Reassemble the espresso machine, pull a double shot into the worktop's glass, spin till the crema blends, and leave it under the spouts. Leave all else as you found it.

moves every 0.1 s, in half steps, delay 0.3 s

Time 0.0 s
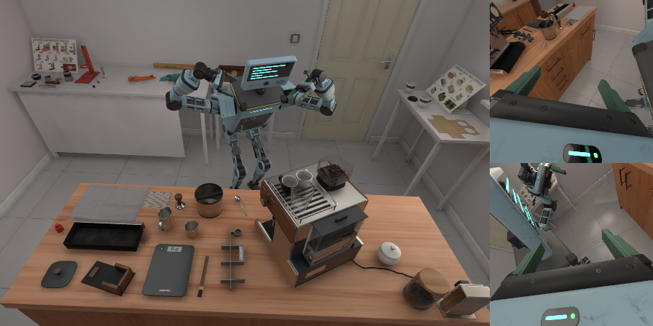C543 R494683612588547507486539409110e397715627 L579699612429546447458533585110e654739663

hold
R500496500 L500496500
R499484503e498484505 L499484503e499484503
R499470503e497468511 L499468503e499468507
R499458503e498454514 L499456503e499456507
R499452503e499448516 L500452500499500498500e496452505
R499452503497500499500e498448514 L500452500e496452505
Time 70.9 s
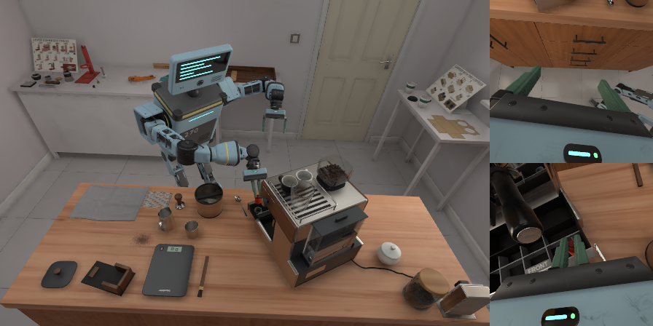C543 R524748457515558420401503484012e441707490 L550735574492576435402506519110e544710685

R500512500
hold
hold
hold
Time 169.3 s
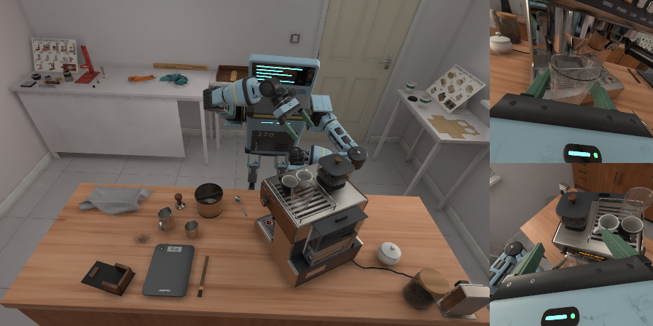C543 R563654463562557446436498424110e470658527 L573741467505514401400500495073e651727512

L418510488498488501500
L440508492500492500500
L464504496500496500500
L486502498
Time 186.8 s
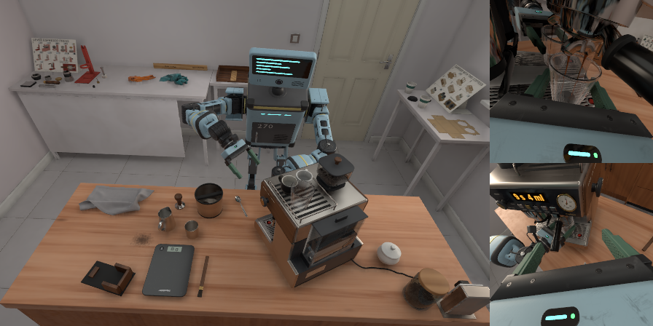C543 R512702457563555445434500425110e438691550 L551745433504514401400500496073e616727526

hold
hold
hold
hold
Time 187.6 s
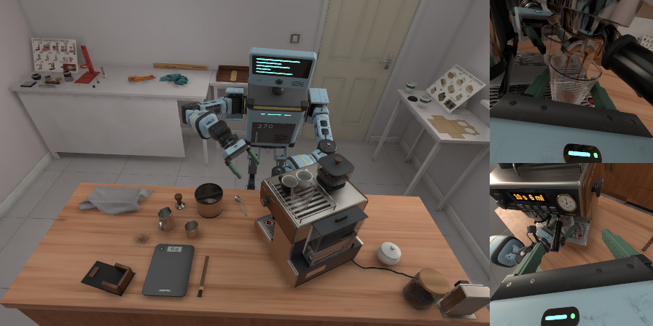C543 R512702457563555445434500425110e438691550 L551745433504514401400500496073e616727526

hold
hold
hold
hold
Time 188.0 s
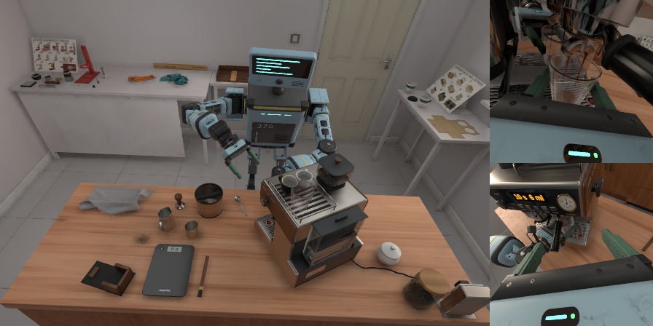C543 R512702457563555445434500425110e438691550 L551745433504514401400500496073e616727526

hold
hold
hold
hold
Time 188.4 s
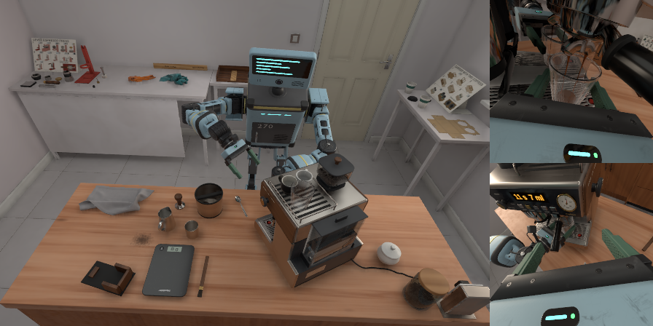C543 R512702457563555445434500425110e438691550 L551745433504514401400500496073e616727526

hold
hold
hold
hold
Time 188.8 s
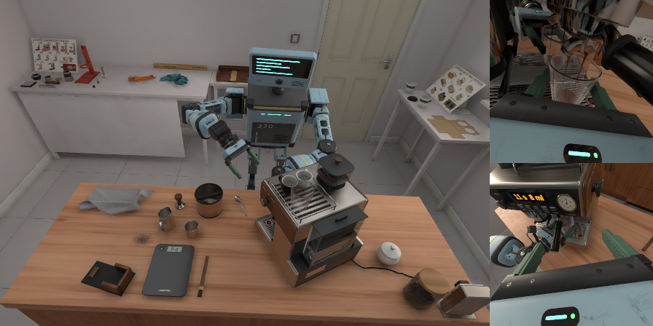C543 R512702457563555445434500425110e438691550 L551745433504514401400500496073e616727526

hold
hold
hold
hold
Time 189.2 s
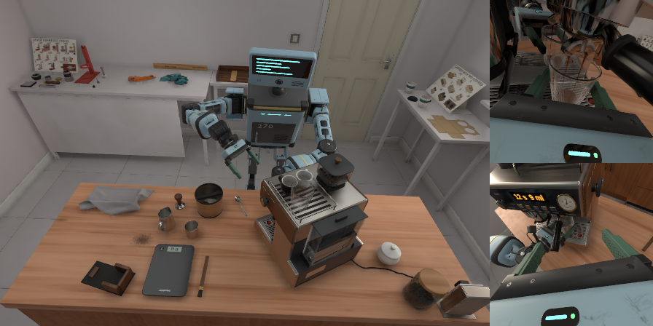C543 R512702457563555445434500425110e438691550 L551745433504514401400500496073e616727526

hold
hold
hold
hold
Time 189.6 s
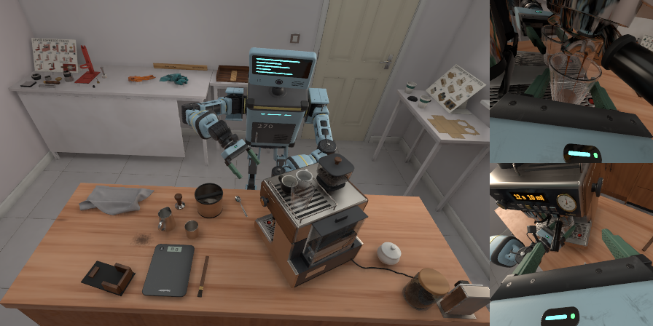C543 R512702457563555445434500425110e438691550 L551745433504514401400500496073e616727526

hold
hold
hold
hold
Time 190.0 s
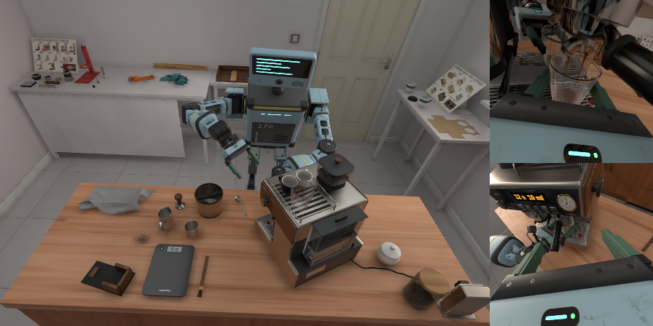C543 R512702457563555445434500425110e438691550 L551745433504514401400500496073e616727526

hold
hold
hold
hold
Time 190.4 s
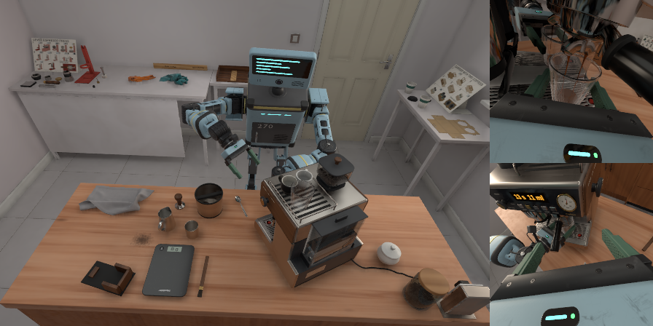C543 R512702457563555445434500425110e438691550 L551745433504514401400500496073e616727526

hold
hold
hold
hold
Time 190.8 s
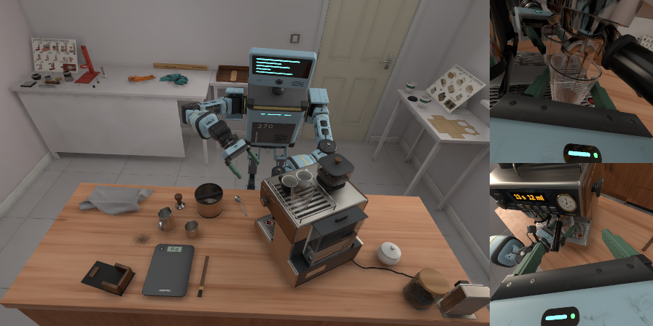C543 R512702457563555445434500425110e438691550 L551745433504514401400500496073e616727526

hold
hold
hold
hold
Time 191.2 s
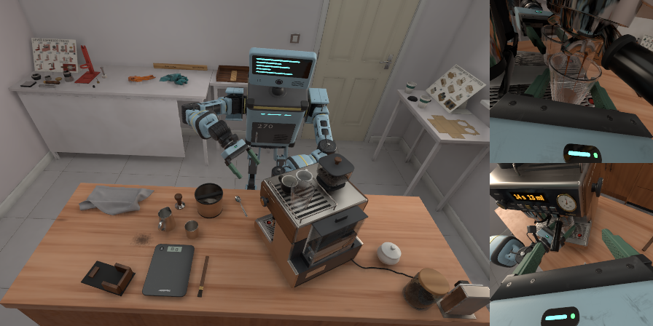C543 R512702457563555445434500425110e438691550 L551745433504514401400500496073e616727526

hold
hold
hold
hold
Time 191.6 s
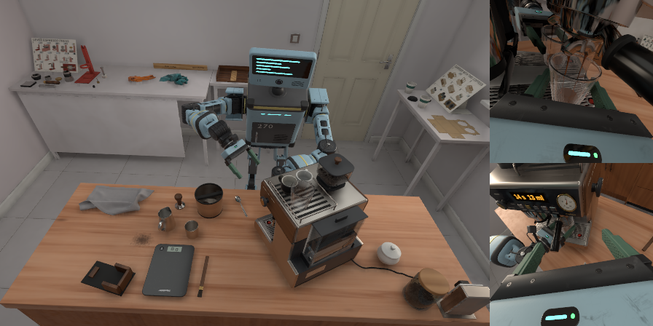C543 R512702457563555445434500425110e438691550 L551745433504514401400500496073e616727526

hold
hold
hold
hold
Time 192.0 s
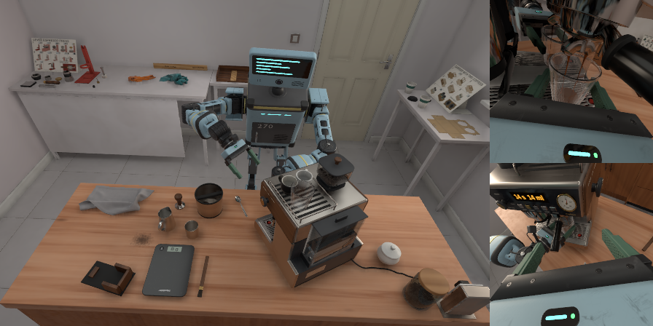C543 R512702457563555445434500425110e438691550 L551745433504514401400500496073e616727526

hold
hold
hold
hold
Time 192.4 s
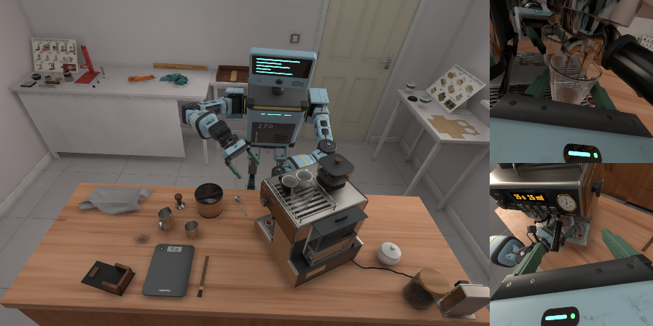C543 R512702457563555445434500425110e438691550 L551745433504514401400500496073e616727526

hold
hold
hold
hold
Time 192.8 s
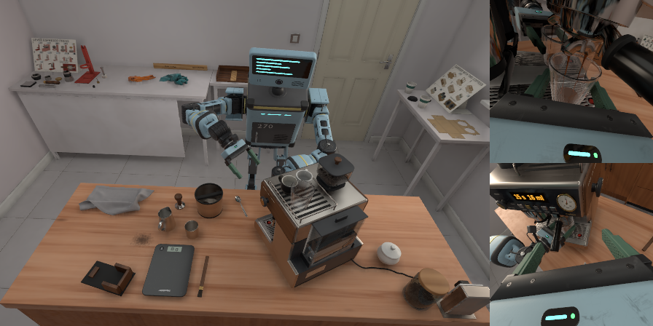C543 R512702457563555445434500425110e438691550 L551745433504514401400500496073e616727526

hold
hold
hold
hold
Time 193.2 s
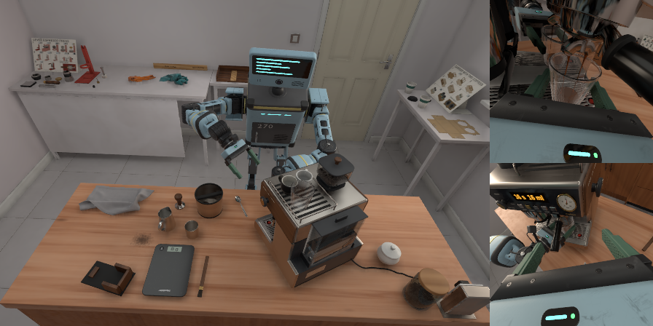C543 R512702457563555445434500425110e438691550 L551745433504514401400500496073e616727526

hold
hold
hold
hold
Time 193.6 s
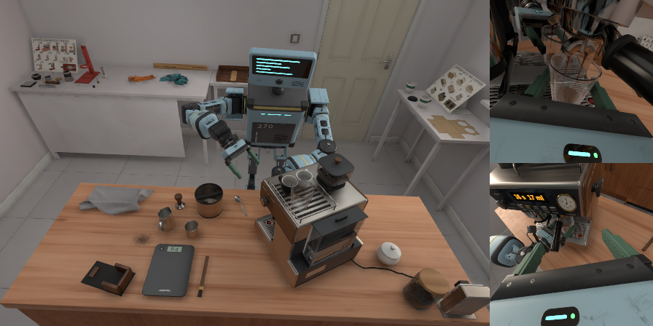C543 R512702457563555445434500425110e438691550 L551745433504514401400500496073e616727526

hold
hold
hold
hold
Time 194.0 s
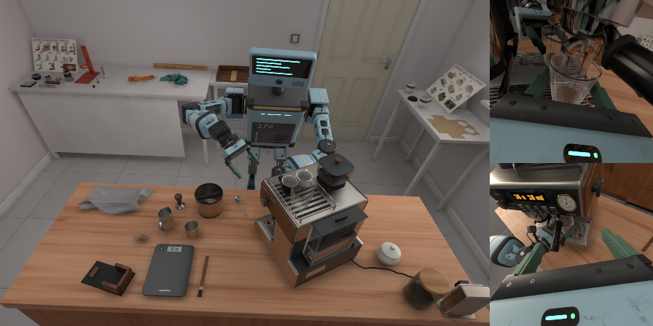C543 R512702457563555445434500425110e438691550 L551745433504514401400500496073e616727526

hold
hold
hold
hold
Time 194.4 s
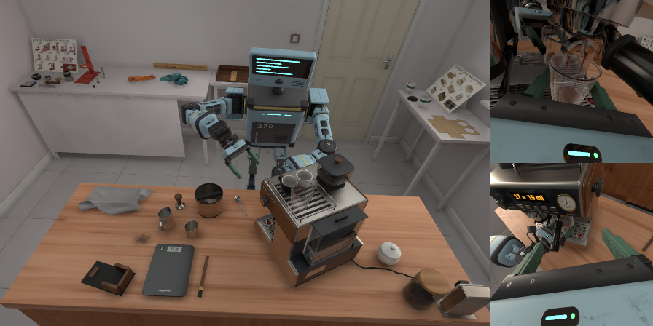C543 R512702457563555445434500425110e438691550 L551745433504514401400500496073e616727526

hold
hold
hold
hold
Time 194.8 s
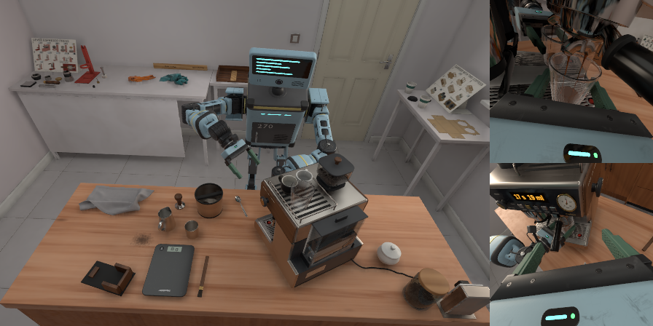C543 R512702457563555445434500425110e438691550 L551745433504514401400500496073e616727526

hold
hold
hold
hold
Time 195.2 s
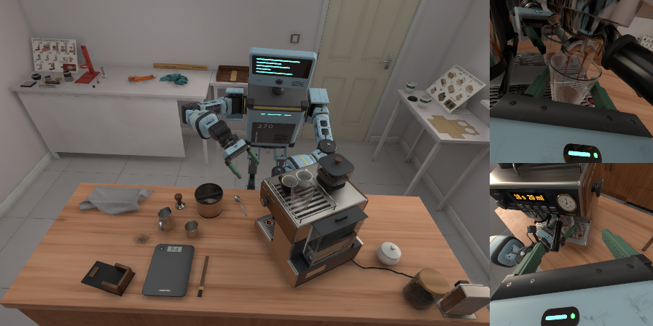C543 R512702457563555445434500425110e438691550 L551745433504514401400500496073e616727526

hold
hold
hold
hold
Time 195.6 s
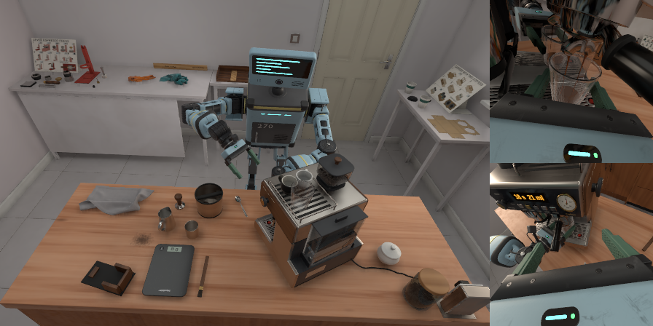C543 R512702457563555445434500425110e438691550 L551745433504514401400500496073e616727526

hold
hold
hold
hold
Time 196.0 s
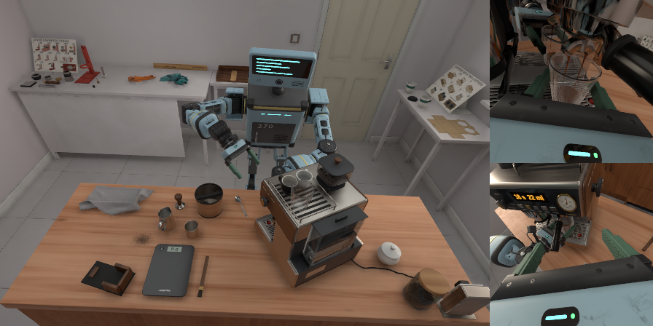C543 R512702457563555445434500425110e438691550 L551745433504514401400500496073e616727526

hold
hold
hold
hold
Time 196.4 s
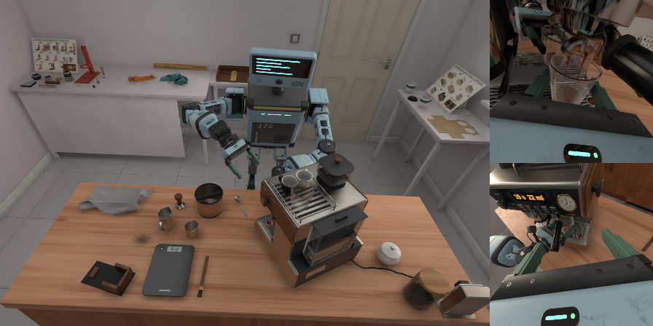C543 R512702457563555445434500425110e438691550 L551745433504514401400500496073e616727526

hold
hold
hold
hold
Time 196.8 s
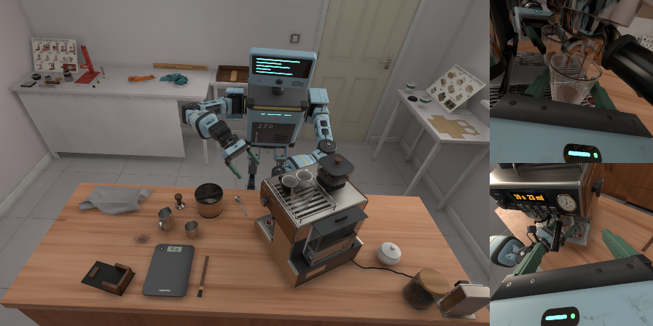C543 R512702457563555445434500425110e438691550 L551745433504514401400500496073e616727526

hold
hold
hold
hold
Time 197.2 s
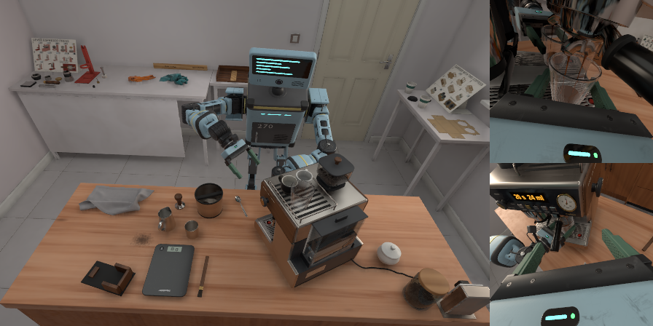C543 R512702457563555445434500425110e438691550 L551745433504514401400500496073e616727526

hold
hold
hold
hold
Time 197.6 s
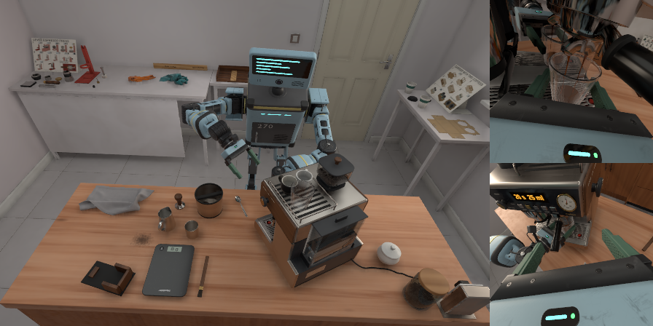C543 R512702457563555445434500425110e438691550 L551745433504514401400500496073e616727526

hold
hold
hold
hold
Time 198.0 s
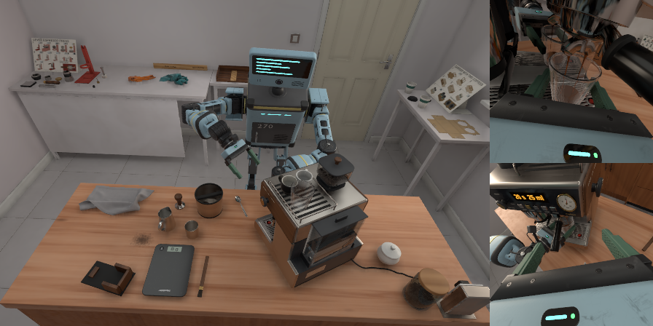C543 R512702457563555445434500425110e438691550 L551745433504514401400500496073e616727526

hold
hold
hold
hold
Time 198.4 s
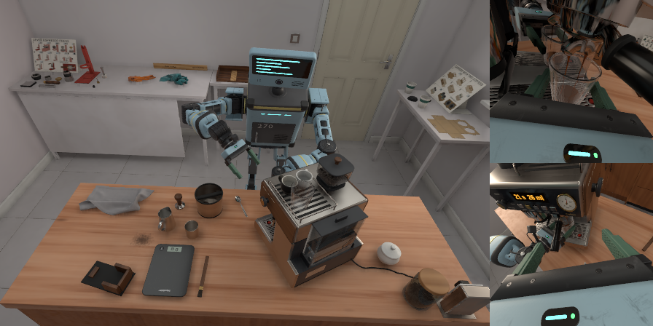C543 R512702457563555445434500425110e438691550 L551745433504514401400500496073e616727526

hold
hold
hold
hold
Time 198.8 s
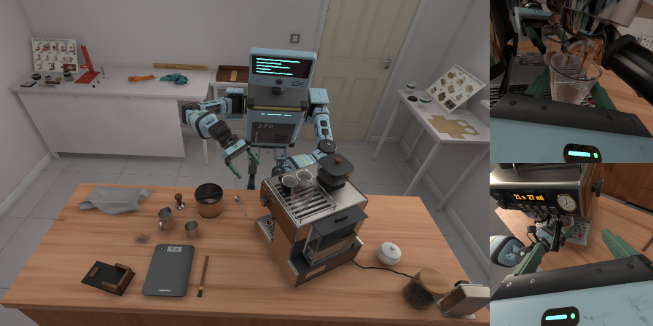C543 R512702457563555445434500425110e438691550 L551745433504514401400500496073e616727526

hold
hold
hold
hold
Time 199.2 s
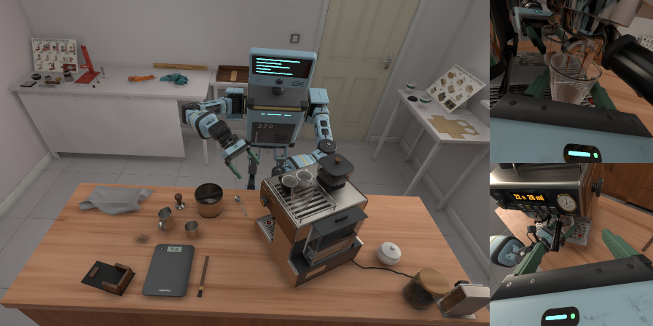C543 R512702457563555445434500425110e438691550 L551745433504514401400500496073e616727526

hold
hold
hold
hold
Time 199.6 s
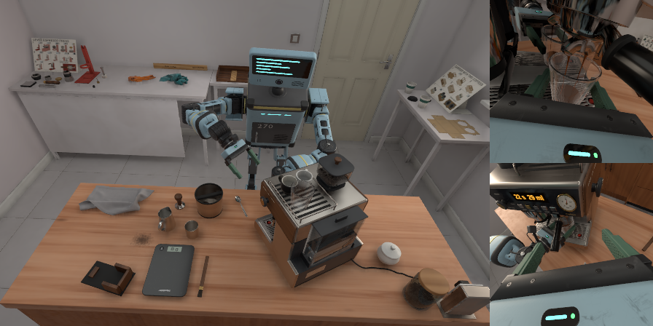C543 R512702457563555445434500425110e438691550 L551745433504514401400500496073e616727526

hold
hold
hold
hold
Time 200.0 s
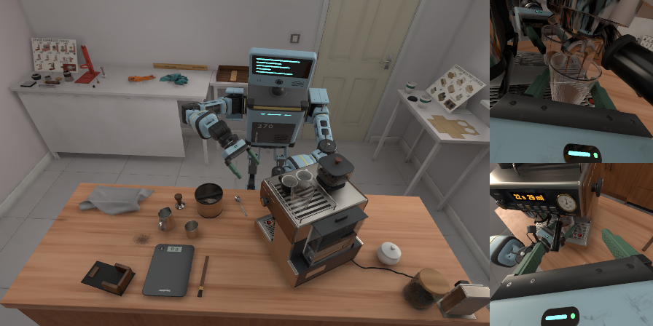C543 R512702457563555445434500425110e438691550 L551745433504514401400500496073e616727526

hold
hold
hold
hold
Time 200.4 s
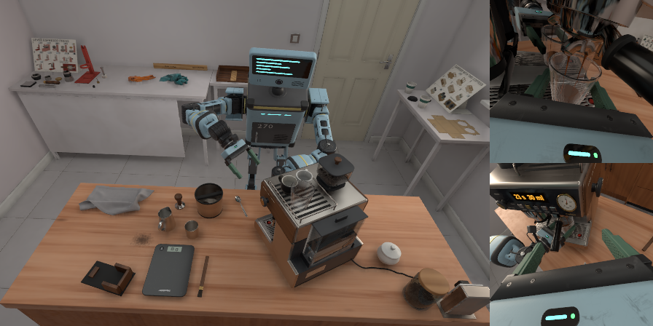C543 R512702457563555445434500425110e438691550 L551745433504514401400500496073e616727526

hold
hold
hold
hold
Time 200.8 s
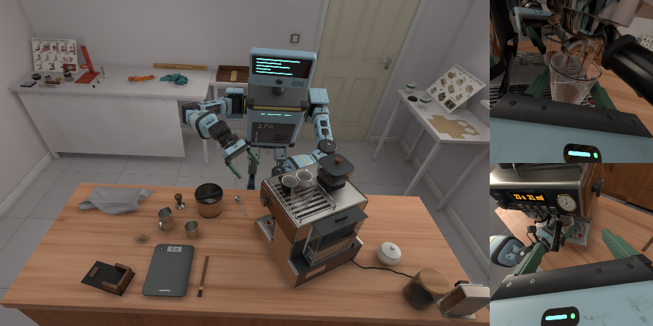C543 R512702457563555445434500425110e438691550 L551745433504514401400500496073e616727526

hold
hold
hold
hold
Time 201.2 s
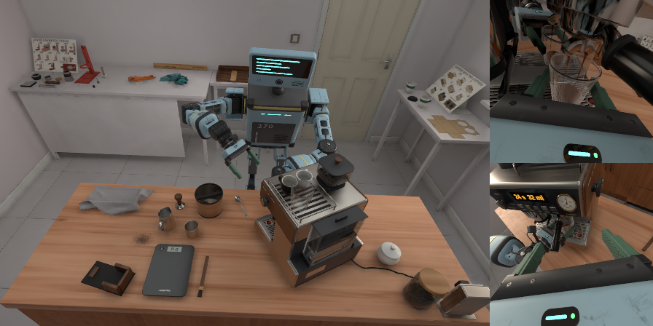C543 R512702457563555445434500425110e438691550 L551745433504514401400500496073e616727526

hold
hold
hold
hold
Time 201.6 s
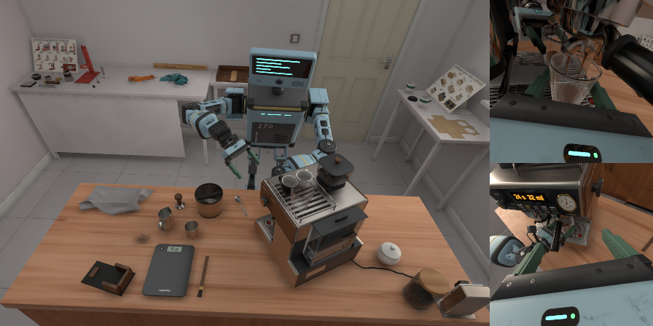C543 R512702457563555445434500425110e438691550 L551745433504514401400500496073e616727526

hold
hold
hold
hold
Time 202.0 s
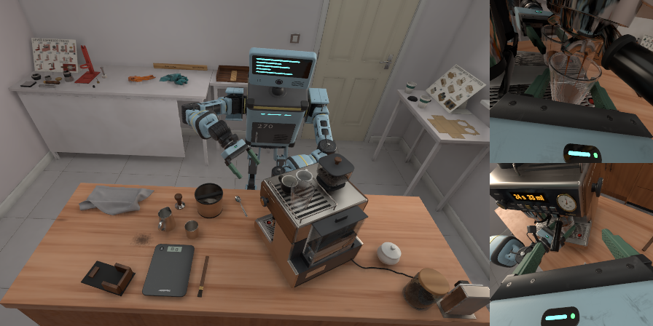C543 R512702457563555445434500425110e438691550 L551745433504514401400500496073e616727526

hold
hold
hold
hold
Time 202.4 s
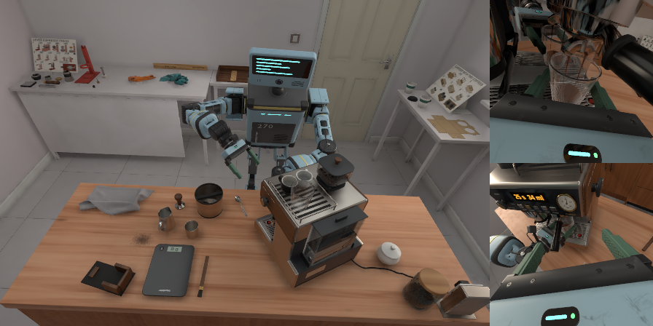C543 R512702457563555445434500425110e438691550 L551745433504514401400500496073e616727526

hold
hold
hold
hold
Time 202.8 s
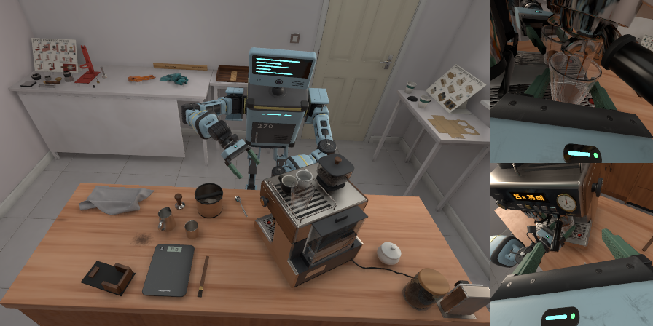C543 R512702457563555445434500425110e438691550 L551745433504514401400500496073e616727526

hold
hold
hold
hold
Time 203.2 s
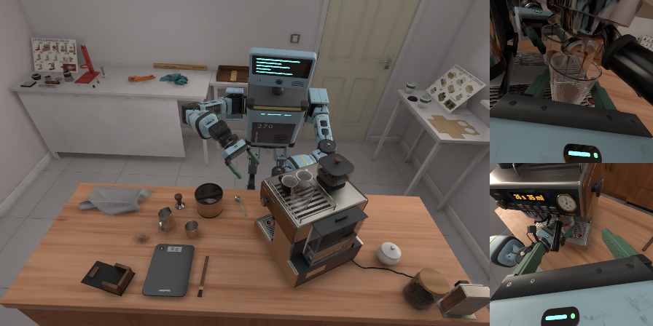C543 R512702457563555445434500425110e438691550 L551745433504514401400500496073e616727526

hold
hold
hold
hold
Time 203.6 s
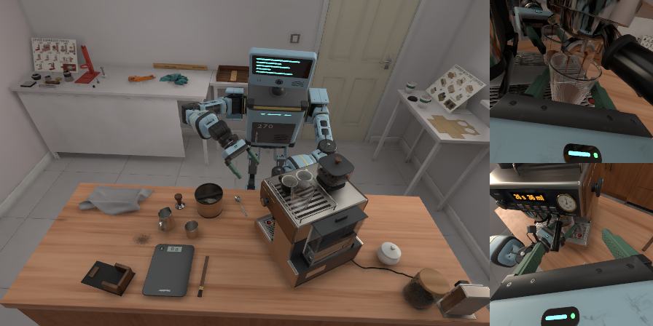C543 R512702457563555445434500425110e438691550 L551745433504514401400500496073e616727526

hold
hold
hold
hold
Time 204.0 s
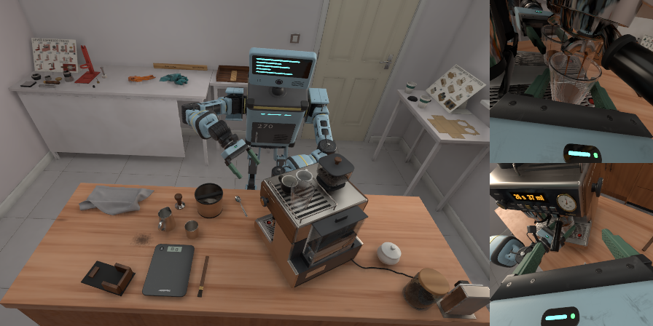C543 R512702457563555445434500425110e438691550 L551745433504514401400500496073e616727526

hold
hold
hold
hold
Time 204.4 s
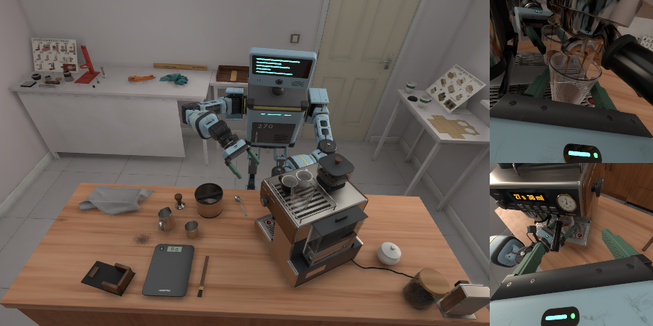C543 R512702457563555445434500425110e438691550 L551745433504514401400500496073e616727526

hold
hold
hold
hold
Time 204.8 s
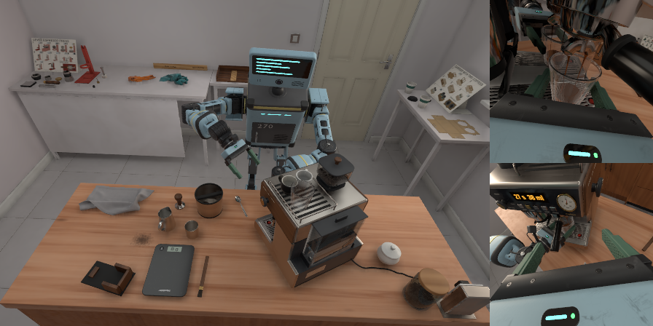C543 R512702457563555445434500425110e438691550 L551745433504514401400500496073e616727526

hold
hold
hold
hold
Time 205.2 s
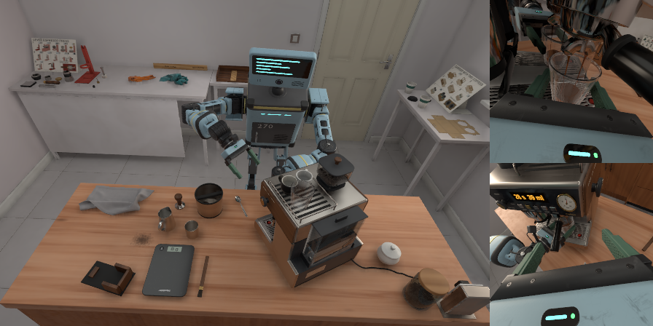C543 R512702457563555445434500425110e438691550 L551745433504514401400500496073e616727526

hold
hold
hold
hold
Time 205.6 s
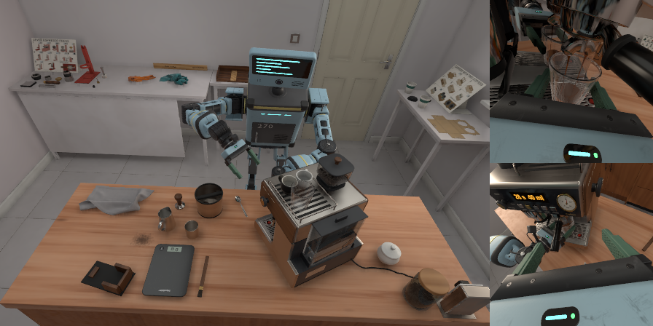C543 R512702457563555445434500425110e438691550 L551745433504514401400500496073e616727526

hold
hold
hold
hold
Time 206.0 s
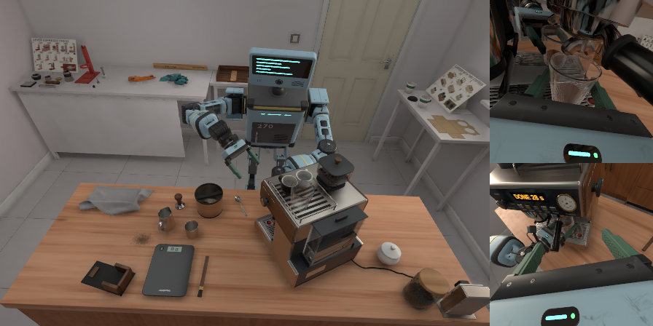C543 R512702457563555445434500425110e438691550 L551745433504514401400500496073e616727526

hold
hold
hold
hold
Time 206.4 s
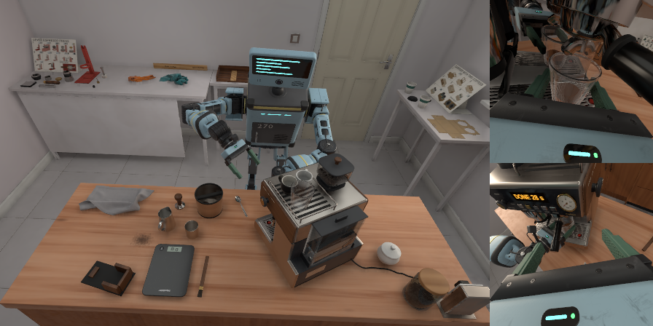C543 R512702457563555445434500425110e438691550 L551745433504514401400500496073e616727526

hold
hold
hold
hold
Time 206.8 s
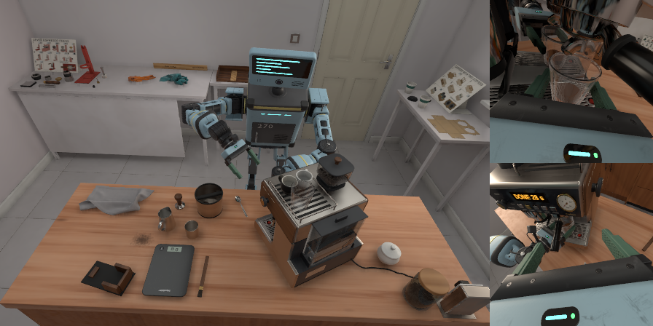C543 R512702457563555445434500425110e438691550 L551745433504514401400500496073e616727526

L499496507
L499492516
L499492534
L497496551
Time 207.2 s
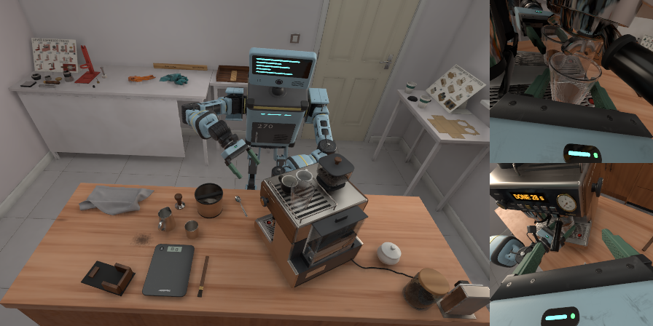C543 R512702457563555445434500425110e438691550 L551745433504514401400500496073e616727526

L498500562
L501500563
L503500563
L504498565
